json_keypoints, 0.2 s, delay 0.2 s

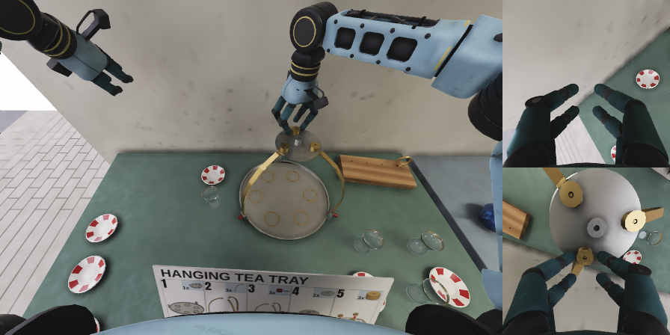R 540 -113 300, 0 1 -100, -38 93 1, 29, tips 18 -23 131, 19 22 131, -19 23 131, -19 -23 131. L 579 327 409, 64 0 -77, -54 -71 -45, 21, tips 19 18 131, 19 -18 131, -19 -18 131, -19 18 131. Base. Head 0 52. Camera 129 1 634, 61 0 -79, 0 -100 0
{"right": {"points": [539.9, -113.6, 420.2, 548.8, -135.6, 300.0, 530.3, -90.0, 300.4], "thumb": [18.2, -22.9, 130.7], "index": [18.6, 22.4, 131.0], "middle": [-18.6, 22.7, 130.9], "ring": [-18.6, -23.0, 130.7]}, "left": {"points": [502.4, 327.0, 501.0, 568.2, 312.7, 399.6, 590.2, 341.4, 418.0], "thumb": [19.1, 18.5, 131.0], "index": [18.6, -18.2, 131.2], "middle": [-18.6, -18.3, 130.6], "ring": [-18.6, 17.6, 130.8]}, "base": [0.0, 0.0, 0.000], "head": [-0.001, 0.909]}

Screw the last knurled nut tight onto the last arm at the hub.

{"right": {"points": [540.2, -113.7, 419.8, 547.2, -131.1, 299.7, 532.5, -94.8, 299.9], "thumb": [18.2, -19.4, 131.0], "index": [18.6, 17.3, 131.1], "middle": [-18.6, 15.3, 130.9], "ring": [-18.6, -15.8, 130.7]}, "left": {"points": [502.6, 327.1, 500.9, 568.4, 312.8, 399.5, 590.5, 341.5, 417.9], "thumb": [19.1, 18.6, 131.1], "index": [18.6, -18.9, 131.3], "middle": [-18.6, -18.9, 130.6], "ring": [-18.6, 17.6, 130.9]}}
